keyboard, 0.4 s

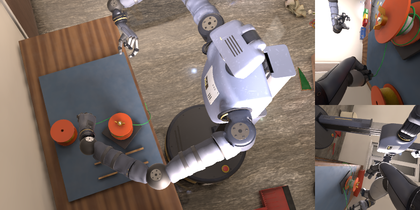R -130 1345 783, -27 53 -80, 93 -8 -37, 37, tips 15 21 124, 24 72 126, 6 73 126, -10 40 66, -22 39 60. L -324 1433 473, -58 77 26, -33 8 -94, 0, tips 17 -47 124, 25 -51 126, 7 -47 126, -10 -43 56, -22 -41 51. Base. Camera 2355, 1 93 36, 100 -1 0

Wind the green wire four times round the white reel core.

R> x1 L> d2 f1 s24 i1 j1
